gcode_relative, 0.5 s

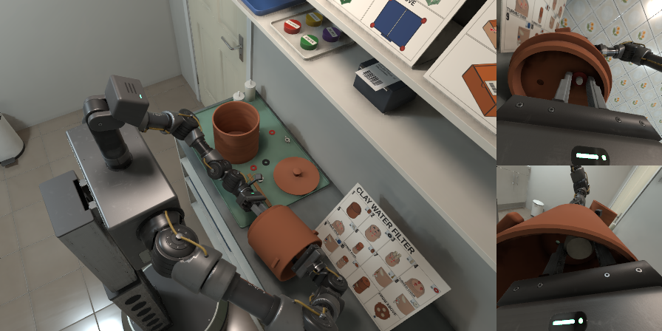R 436 -287 153, -9 99 -8, 76 12 64, 51. L 425 -168 143, 9 -99 7, -77 -3 64, 28. Base. Camera 33 -644 1317, 32 49 -81, 85 -53 1

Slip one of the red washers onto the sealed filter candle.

T1 G91 G1 X0.0 Y0.0 Z0.0 A0.0 B0.0 C0.0 S40.8
T2 G91 G1 X0.3 Y-1.9 Z0.2 A0.0 B0.0 C0.0 S24.6
